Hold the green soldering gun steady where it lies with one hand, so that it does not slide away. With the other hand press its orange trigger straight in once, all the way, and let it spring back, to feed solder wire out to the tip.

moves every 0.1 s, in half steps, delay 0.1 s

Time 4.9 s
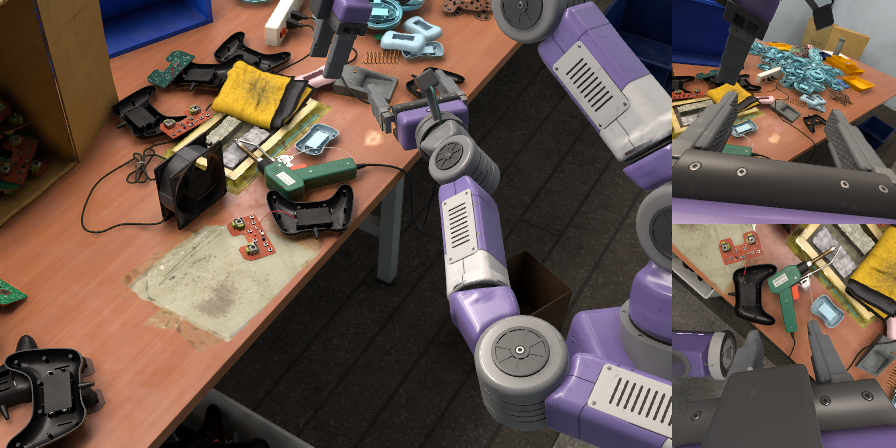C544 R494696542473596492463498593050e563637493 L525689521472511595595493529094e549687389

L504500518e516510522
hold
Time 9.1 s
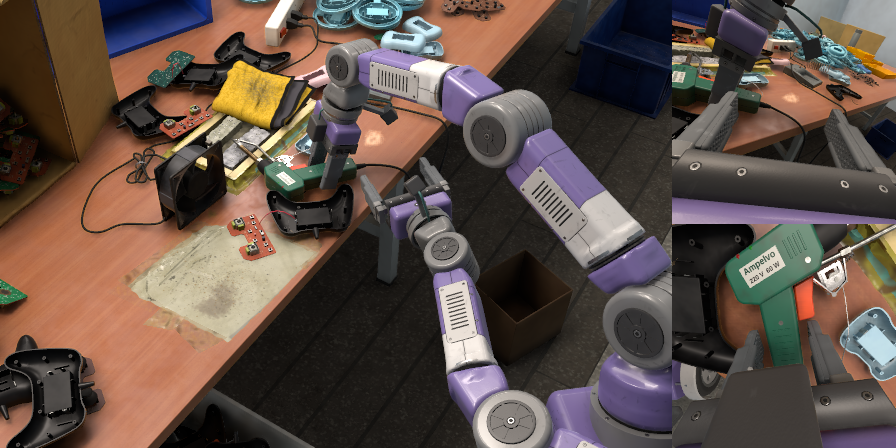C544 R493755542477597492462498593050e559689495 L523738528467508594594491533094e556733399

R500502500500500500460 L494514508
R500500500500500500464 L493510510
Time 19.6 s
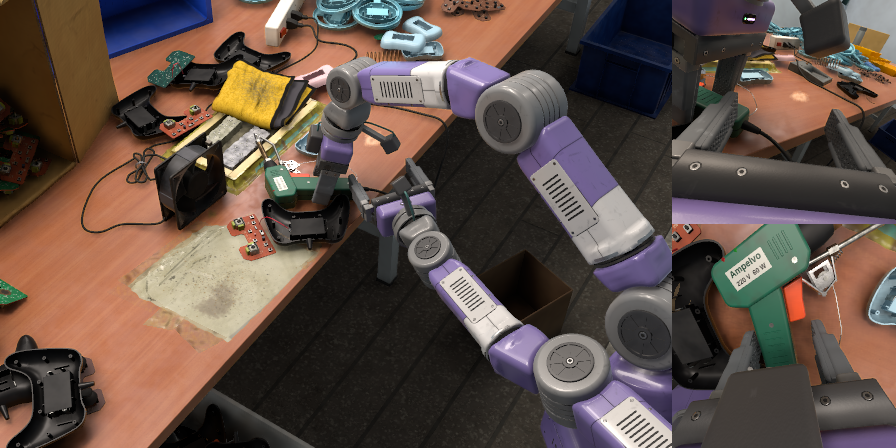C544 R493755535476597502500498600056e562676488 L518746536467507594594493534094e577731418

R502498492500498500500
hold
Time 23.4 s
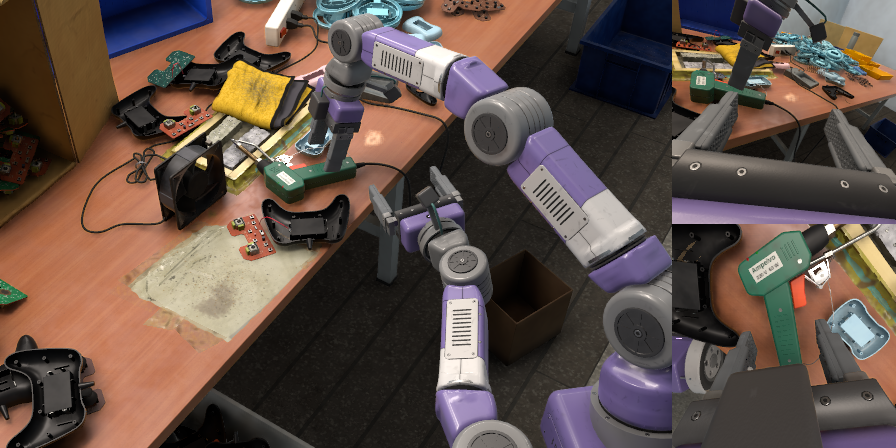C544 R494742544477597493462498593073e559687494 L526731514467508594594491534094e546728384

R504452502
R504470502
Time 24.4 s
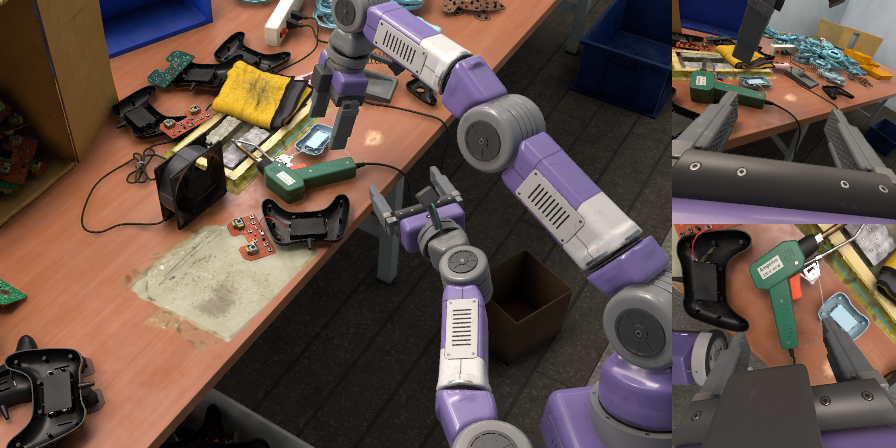C544 R495730544477597493462498593080e557690494 L526731514467508594594491534094e546728384

hold
hold
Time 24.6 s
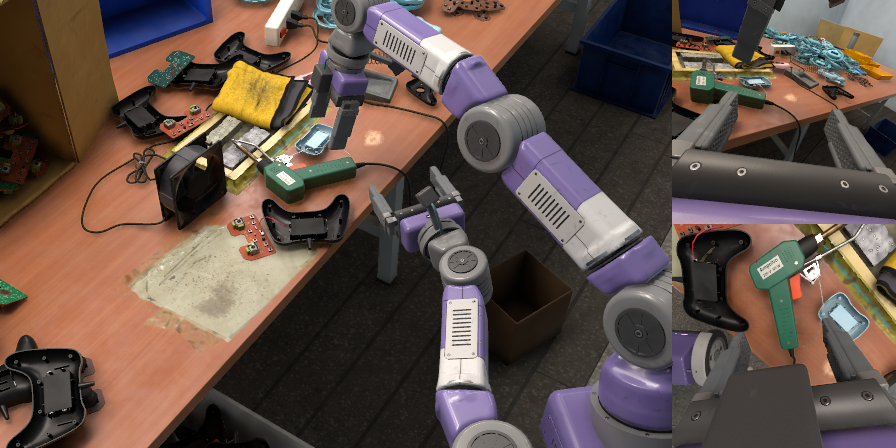C544 R495730544477597493462498593080e557690494 L526731514467508594594491534094e546728384

hold
hold
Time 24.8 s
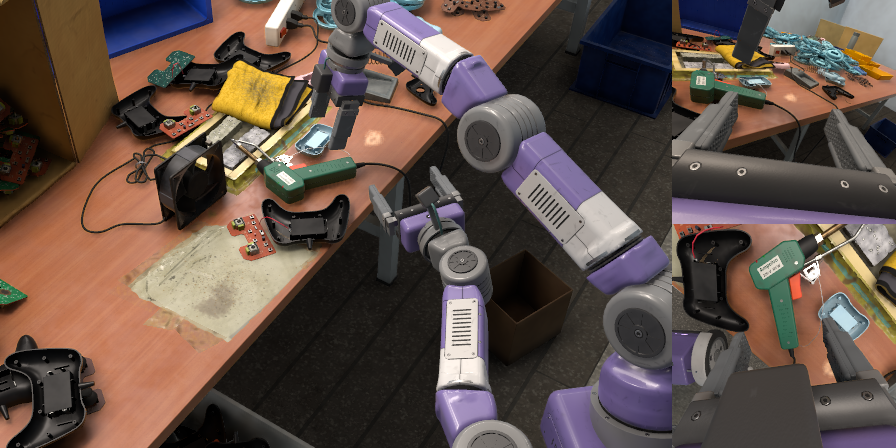C544 R495730544477597493462498593080e557690494 L526731514467508594594491534094e546728384

hold
hold
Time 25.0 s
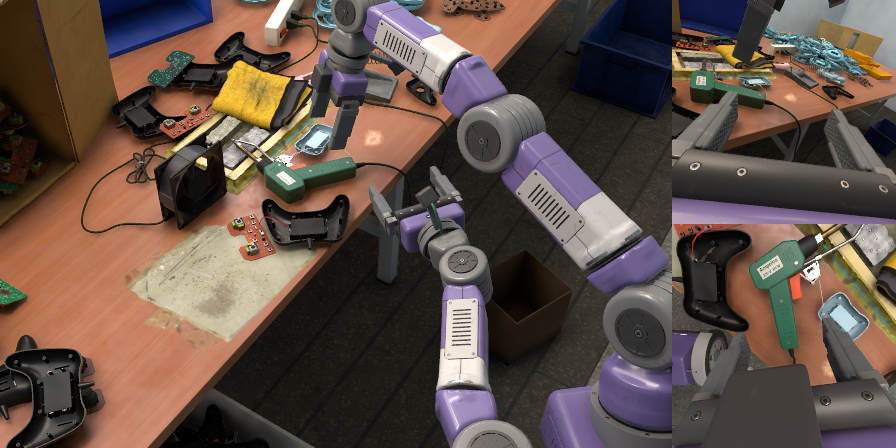C544 R495730544477597493462498593080e557690494 L526731514467508594594491534094e546728384

done
